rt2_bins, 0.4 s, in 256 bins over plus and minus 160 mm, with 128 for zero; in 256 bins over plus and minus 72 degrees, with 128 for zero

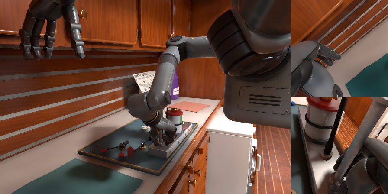R 376 -56 63, 22 -23 -95, -61 -79 5, 26, tips 16 25 123, 25 68 125, 6 68 125, -13 40 64. L 428 334 397, 1 0 -100, -100 0 -1, 96, tips 17 13 122, 29 -106 123, 6 -107 125, -18 -107 121. Base. Camera 48 630 390, 49 -85 -20, -87 -50 -1

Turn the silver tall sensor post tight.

0 128 128 128 128 128 128 178 129 127 129 128 128 128 128 130 128 128 128 128 128 128 128 128 128 128 0 128 128 128 128 128 128 128 128 128 128 128 128 128 128 128
